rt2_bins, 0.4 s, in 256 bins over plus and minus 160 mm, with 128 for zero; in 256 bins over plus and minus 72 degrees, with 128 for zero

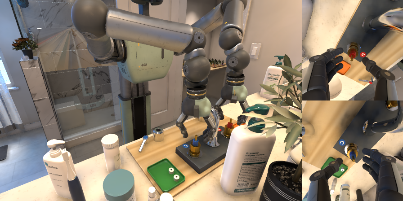R 556 -95 125, 6 6 -100, 72 69 9, 51, tips 0 -35 145, 23 32 147, 0 33 147, -23 33 147. L 556 109 126, 7 5 -100, -88 -48 -8, 48, tips 0 34 145, 23 -32 146, 0 -32 147, -23 -32 147. Base. Camera 863 -468 467, -77 48 -41, 53 85 -1

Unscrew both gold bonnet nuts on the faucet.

0 129 128 97 128 128 128 177 128 130 128 128 125 128 128 125 128 128 126 128 128 128 96 128 128 128 172 128 126 128 128 130 128 128 129 128 128 129 128 128 128 128
